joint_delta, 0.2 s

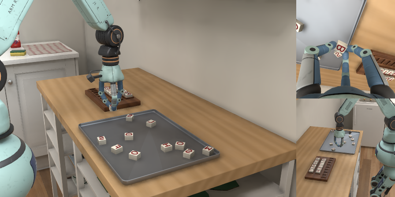R joints -16 23 117 -3 35 -58, 408 121 957, -1 0 -100, 23 97 -1, 22, tips 0 -35 147, 9 5 147, -10 5 148. Torso joints 310. Base. Camera 1 -952 1377, 43 84 -33, 89 -46 -1

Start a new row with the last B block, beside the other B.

R468514475494512347485t500507498i497496498m502496498 B500500500
